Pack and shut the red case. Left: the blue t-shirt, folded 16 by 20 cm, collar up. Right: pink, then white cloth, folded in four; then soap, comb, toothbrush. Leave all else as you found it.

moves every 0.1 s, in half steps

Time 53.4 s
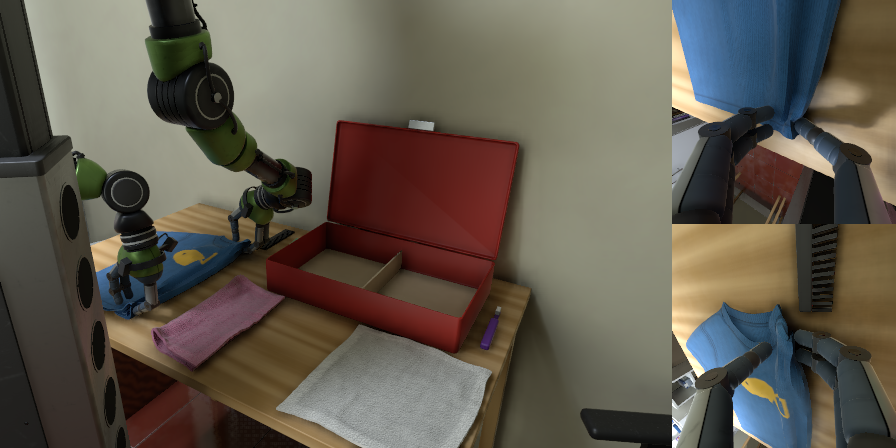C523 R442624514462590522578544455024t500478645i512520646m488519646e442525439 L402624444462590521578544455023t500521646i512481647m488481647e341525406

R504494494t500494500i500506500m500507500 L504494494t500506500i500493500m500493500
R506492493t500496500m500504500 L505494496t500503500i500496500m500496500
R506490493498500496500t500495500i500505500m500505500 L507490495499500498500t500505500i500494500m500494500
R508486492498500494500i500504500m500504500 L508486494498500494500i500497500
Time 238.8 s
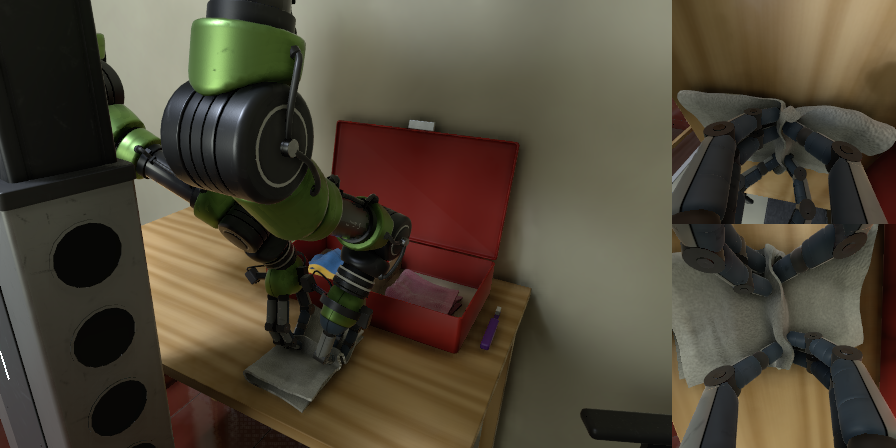C523 R500626410487596523553487584004t500491642i512511645m488512645e479522351 L483626420514596477552513584000t500506640i512488645m488490645e396525441

hold
R501498497500500500500 L494500502
R501492497502498499500 L494494502
R501480497504498498500 L494482502504498498500
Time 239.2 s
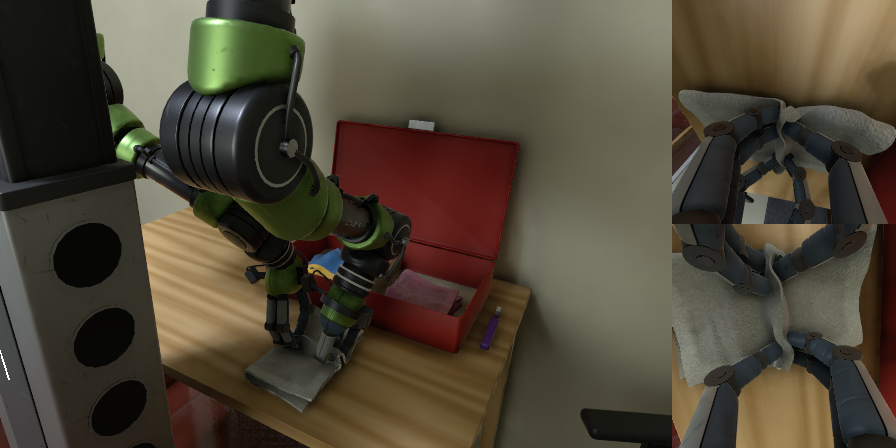C523 R500625410487596523552487584004t500490642i512511645m488512645e478522351 L483625420514596477552513584000t500506640i512488645m488490645e396525441

R499466498507498495500 L496468502506498498500
R499452498510498494500m500484493 L496454502506496498500i500515494m500515493
R500444500511496491500 L497444503507496497500
R500438500513496490500 L495438504507496497500t500486493
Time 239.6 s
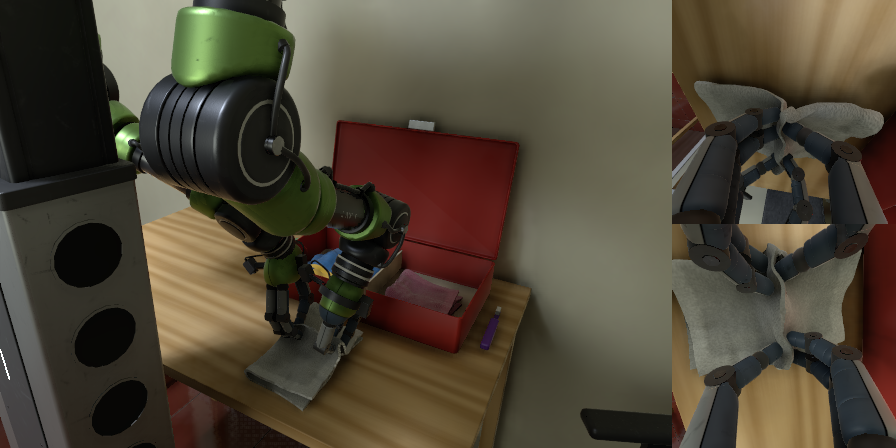C523 R500619410489595528551481584004t500491642i512511645m488512645e475520346 L483619420516597480551510585000t500506641i512489645m488490645e393525443

R500436500515496489500 L495436504509498496500
R502436499516498491500t500517491i500484493 L497436503511498495500
R502436499518500490500 L499436503511500495500
R504436500519500488500 L499436503512500493500t500485493m500516493
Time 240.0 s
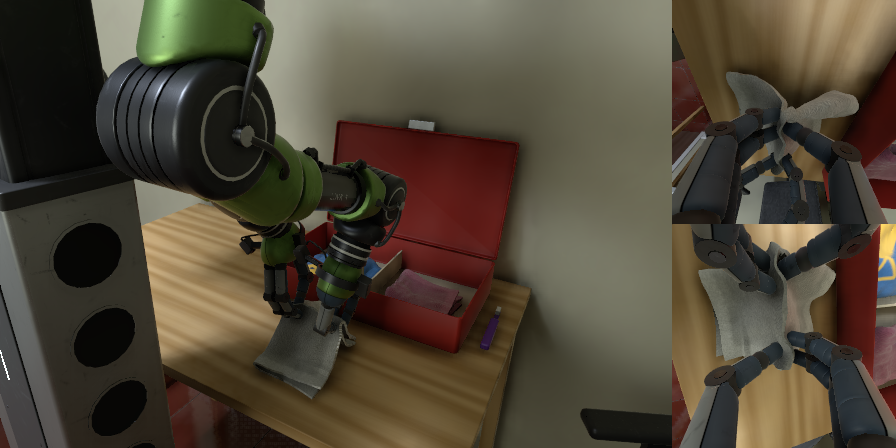C523 R500609411493593536548472583004t500491642i512511645m488512645e471517339 L483609421518597485550504586000t500506641i512489645m488490645e390524445

R504434500519500488500 L502436504512500493500
R507436501519500488500 L502438504512500493500
R508438503519500488500 L502438506512500493500t500485492i500516493
R510440504519500488500 L506440508512500493500
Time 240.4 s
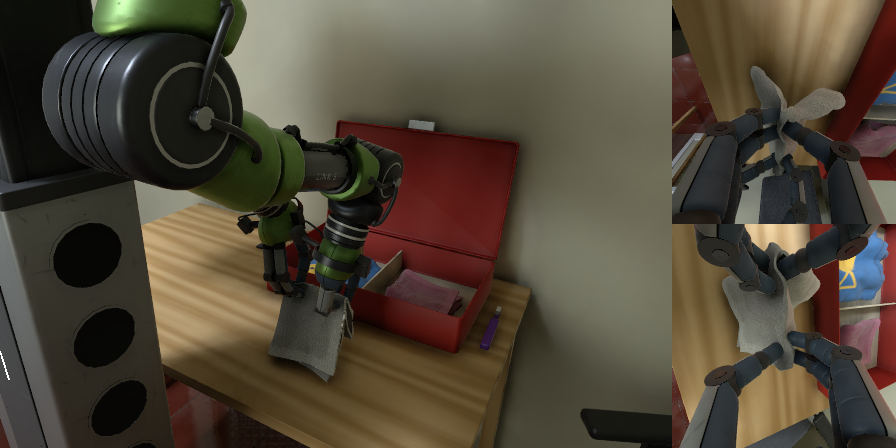C523 R501599411499589545546461579003t500491642i512511645m488512646e466513332 L484599421522597491550496586000t500506641i512489645m488490646e387524447

R513442505519500488500 L511442511514500492500
R522442510517500489500 L518444512515500494500
R529442512518500490500 L526444515515500494500
R537444517518500490500 L532446519514500492500
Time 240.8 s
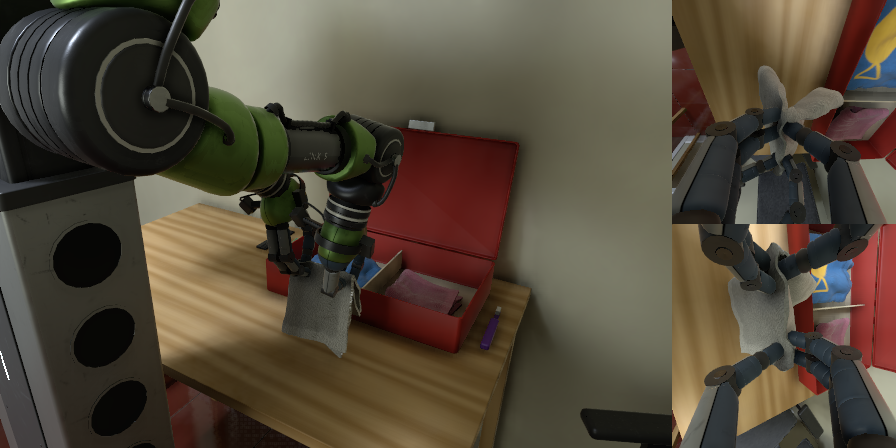C523 R504590413504584553543450575003t500491642i512512645m488512646e461510330 L487590423526596498550488586000t500506641i512489645m488490646e388524447

R541448520518500490500 L537448521514498492500
R544454523517502489500 L540454524514498492500
R546460522517502489500 L543460525514500492500m500516492
R549470523515502489500 L543470525514500492500
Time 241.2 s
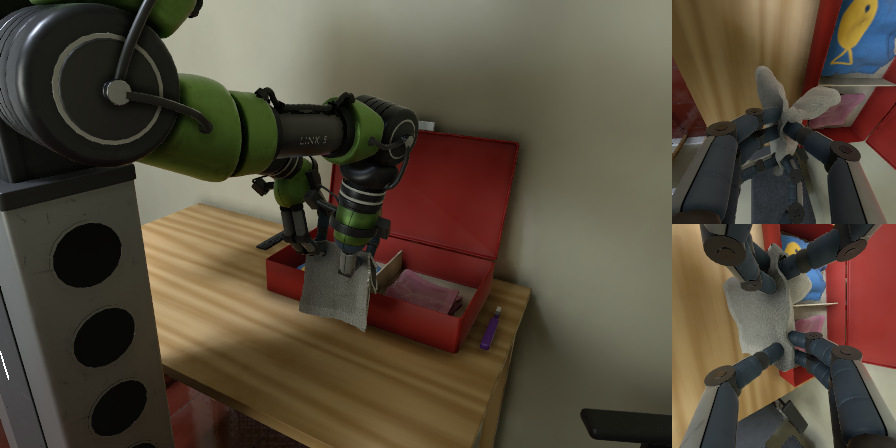C523 R510583416508580560541443571003t500492641i512512646m488512646e455509334 L493583426530595505549481585000t500506641i512489645m488490646e391525445

R549478523512500493500 L543478525512500493500
R550482527510500494500 L545484529512500493500
R553484528508500494500 L547488530512500493500
R553486530507500495500 L550488531513500495500
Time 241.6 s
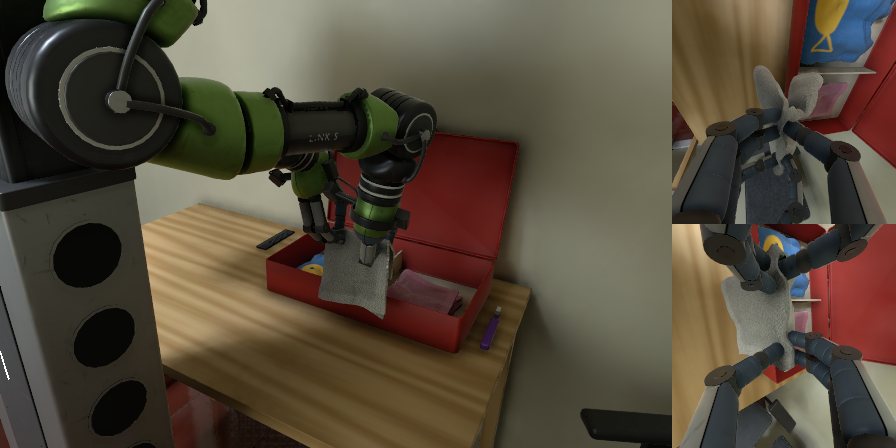C523 R518579421511574566539436566003t500492641i512512646m488512646e454512341 L501579431534593511548472583000t500506641i512489645m488490645e394525443

R556488531507500495500 L552490532513500495500
R557490533507500495500 L553490534512500493500
R559492532 L553492534512500493500
R558492535505500496500 L552494537512500493500
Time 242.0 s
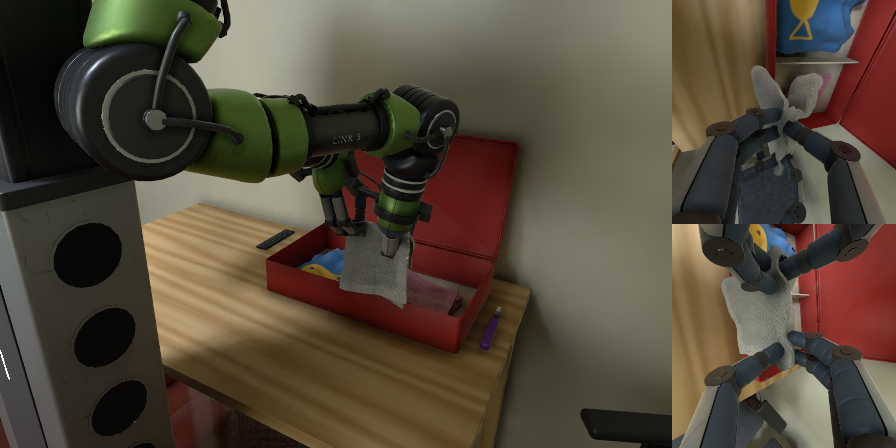C523 R527578426512572568537433564003t500492641i512512646m488512646e459516347 L510577436537591517547465581000t500506641i512489645m488490645e400526440

R556494535505500496500 L550496538512498493500
R553494539507500495500m500483492 L549496540514498492500
R551496539507500495500 L545498542514500492500
R549498540 L544500543512500493500
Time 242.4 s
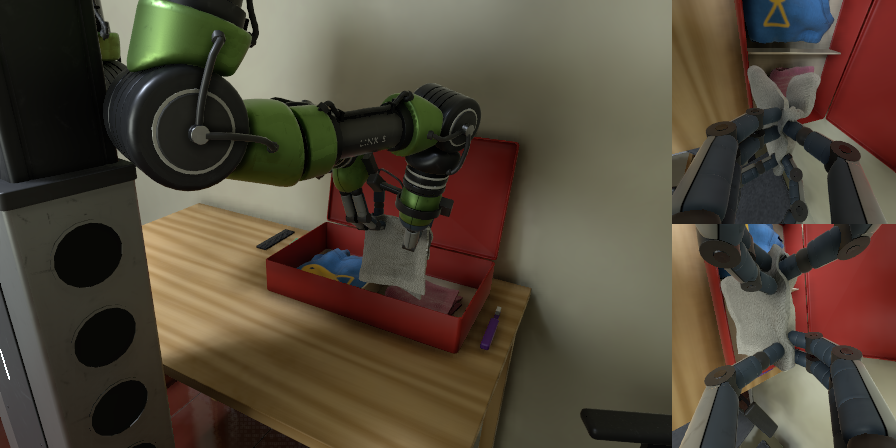C523 R536577432513570571536430562003t500492641i512512646m488512646e465520353 L519577442541588524545458579000t500506641i512489645m488490645e405526438

R547500541505502496500 L542502543512500493500
R545502542 L542504543510500494500
R546502544 L540506544512500493500
R544504544504500498500 L541506546512500493500
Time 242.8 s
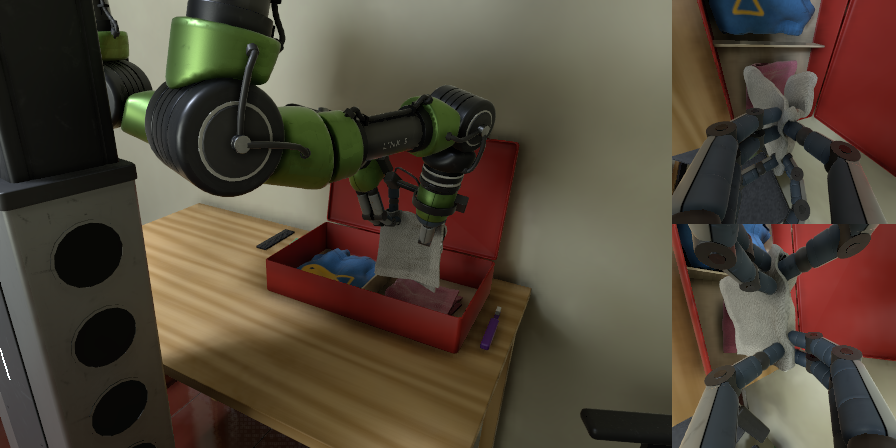C523 R543577439515568572535428560003t500492641i512512646m488512646e472522358 L526577449544585529544452576000t500506641i512489645m488491645e410525437

R544506544504500498500 L539508547512500493500
R543508545506500498500 L537510547510500494500
R541508546 L535510548510500494500
R537510547503500497500 L533512549510500494500
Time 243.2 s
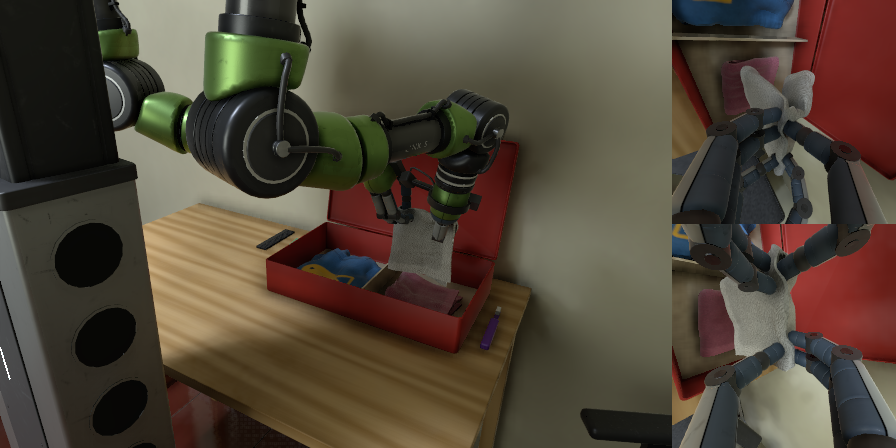C523 R550579447515566573535427559003t500492641i512512646m488512646e480524363 L533579457547582533542446573000t500506642i512489645m488491645e416525437

R535510548503500497500 L530512551512500493500
R531512550503500497500 L528514551512500493500
R531512550 L526514552510498494500
R531516548503500497500 L525518550511500495500
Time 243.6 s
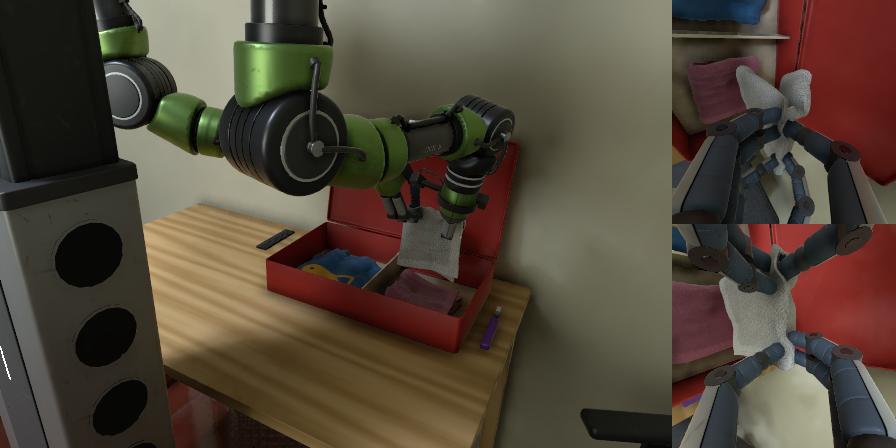C523 R555581455516565574534426558003t500492641i512512646m488512646e487525368 L538581465550578538540440569000t500506642i512489645m488491645e421524438

R529520549 L525522550511500495500
R529522549503500497500 L523526551510500494500
R529524549 L523526551508500494500
R527524543504502498500 L522526547508500494500
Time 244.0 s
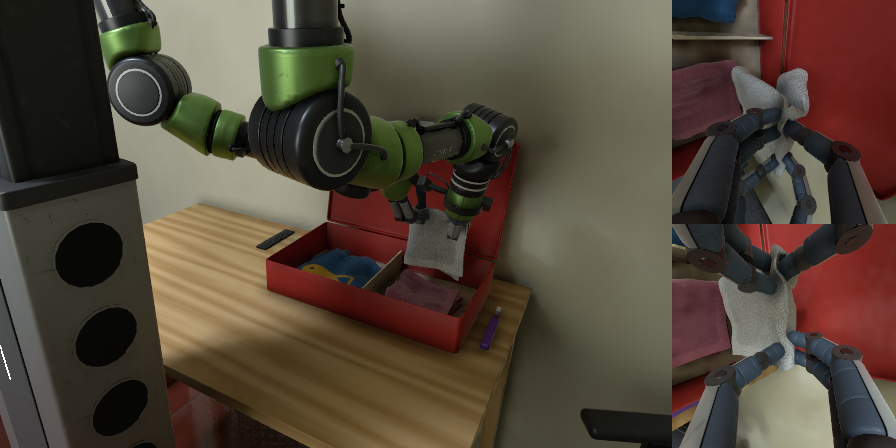C523 R560585463516564575533425557003t500492641i512512646m488512646e493526374 L543585473552574542539435566000t500506642i512490645m488491645e427523439

R522522538 L519524542508500494500
R517518530 L513520531
R513510521501500497500 L507514521
L501506513
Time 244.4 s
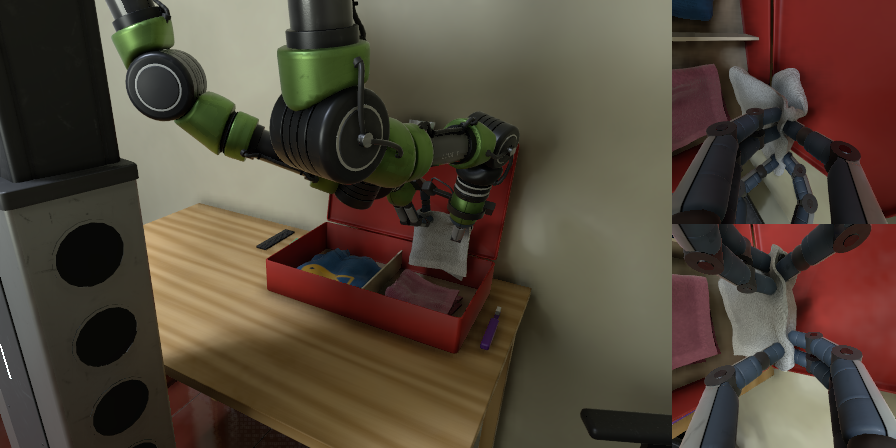C523 R563589469517563576533424556003t500492641i512512646m488512646e497525378 L547588478554572545537432564000t500506642i512490645m488491645e433521440

R503500503 L498502505502498499500
hold
hold
hold
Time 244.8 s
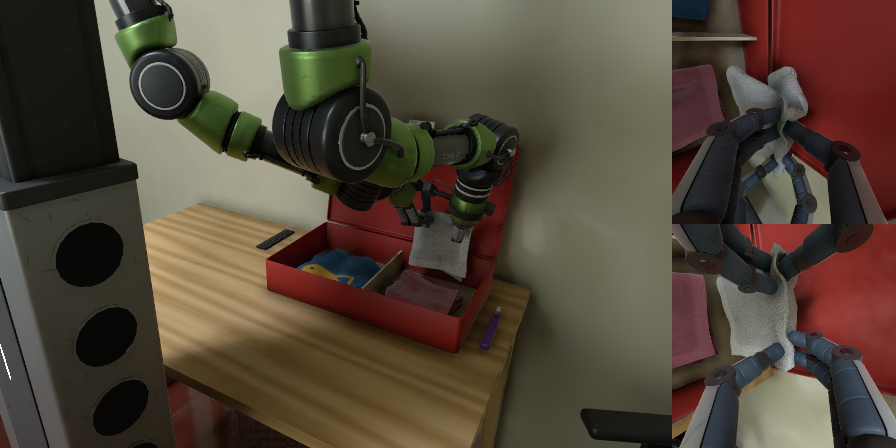C523 R564589469517563576532424556003t500492641i512512646m488512646e498525378 L547589479553571546537432563000t500506642i512490645m488491645e434521440

hold
R499500498 L494502502
R498502496 L494504500
R496508495 L492510497
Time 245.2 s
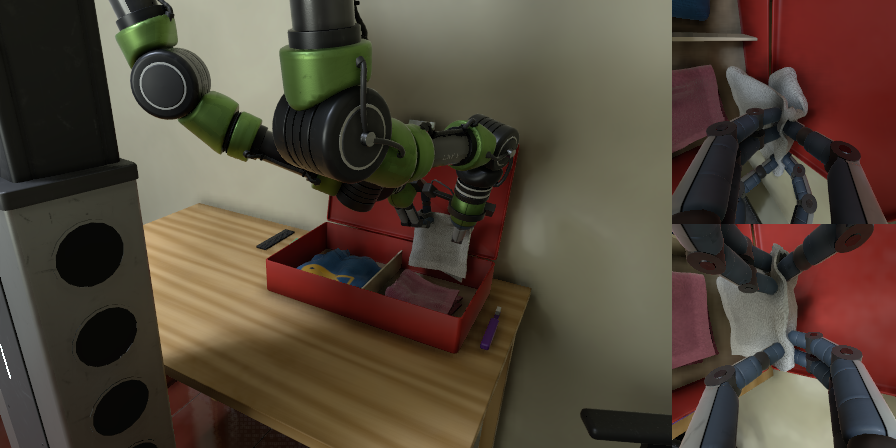C523 R564589469517563576532424556003t500492641i512512646m488512646e498525378 L547589479553571546537432563000t500506642i512490645m488491645e434521440

R495514493 L491516495
R494518490 L490522491
R492522486 L487524490
R491522484 L486524486
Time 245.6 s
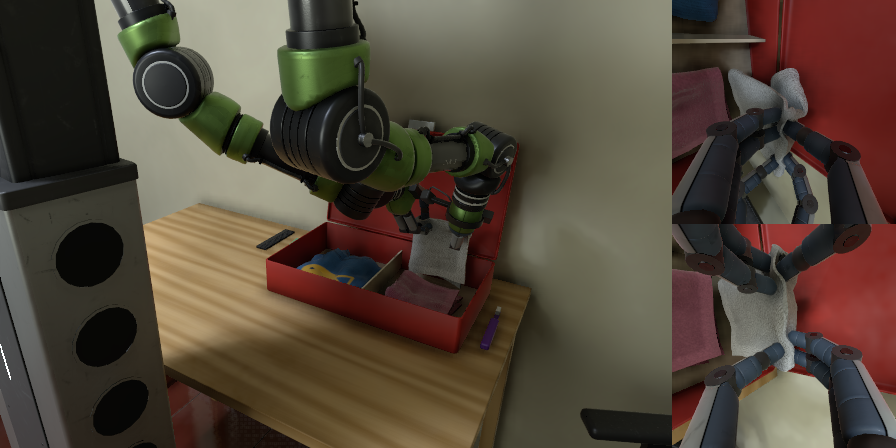C523 R563593468517563576532424556003t500492641i512512646m488512646e497525378 L546593477553571546537432563000t500506642i512490645m488491645e435520439

R490522482 L485522485
R490520480500500500500 L484520483
R489518479 L484520483
R486516478498500501500 L483518481
